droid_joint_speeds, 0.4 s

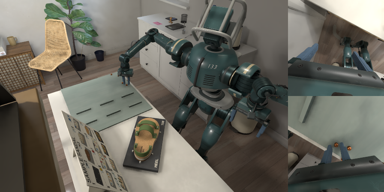R joints 78 106 -97 110 87 -71 -35, 270 -532 34, 1 0 -100, 63 -77 0, 26. L joints 105 90 -72 135 114 -112 50, 258 343 252, 0 0 -100, 0 -100 0, 110. Torso joints 352. Base. Camera 939 472 876, -50 -59 -63, -75 66 -2

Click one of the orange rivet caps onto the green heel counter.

[-0.03, -0.04, -0.05, -0.03, -0.02, 0.08, 0.01, 0.77, 0.00, 0.00, 0.00, 0.00, 0.00, 0.00, 0.00, 0.00, 0.000, 0.000, 0.000, 0.000]
